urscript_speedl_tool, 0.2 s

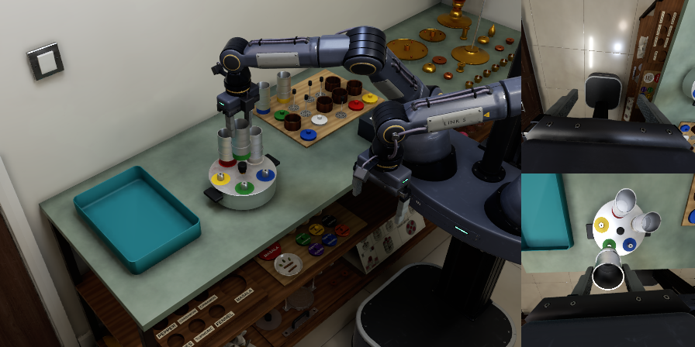R -72 914 1232, 0 100 1, 71 -1 70, 52. L 246 884 900, 0 100 0, -66 0 75, 110. Base. Camera 2011, -1 66 75, 100 2 0

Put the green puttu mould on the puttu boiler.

speedl(in_tool([0.006, 0.017, -0.005, 0.02, -0.01, 0.00]), a=5) # right
rq_move(158) # right
speedl(in_tool([-0.018, 0.007, -0.007, 0.00, 0.01, 0.00]), a=5) # left
rq_move(0) # left
set_base([0.005, 0.002, -0.01])
